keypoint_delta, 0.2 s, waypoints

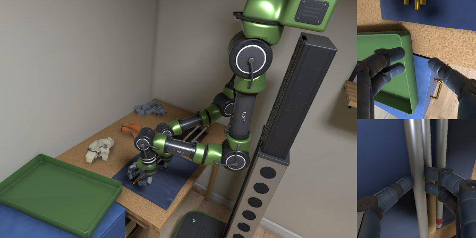R -9 903 966, -36 91 22, -79 -42 45, 11, tips 0 -12 145, 12 17 146, -12 17 146. L -84 796 753, -37 91 21, 79 42 -45, 30, tips 0 24 146, 12 -23 146, -12 -23 146. Base. Camera 939, 7 52 85, 99 -13 0

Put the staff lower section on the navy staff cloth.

R499510499489494505507504495t500511495i500489496m500492497 L500500500497498503504502499t500500500i500500500m500499500 B500500500
